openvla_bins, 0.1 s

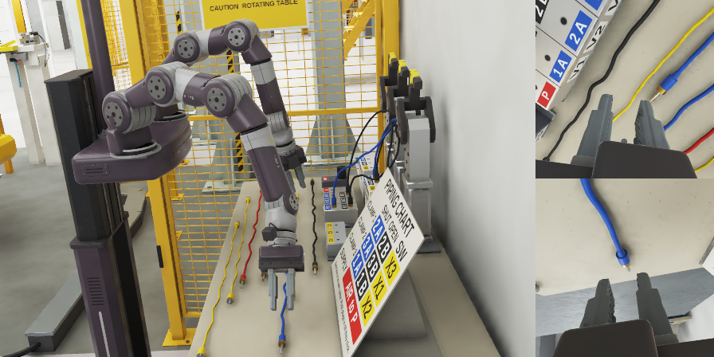R 30 267 1213, 0 93 -37, 99 -5 -13, 25. L 93 24 1810, 29 88 39, -89 40 -23, 25. Base. Camera 702, -8 -95 -31

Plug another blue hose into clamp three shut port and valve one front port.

128 128 128 128 128 128 68 125 131 126 139 136 134 68 128 128 128
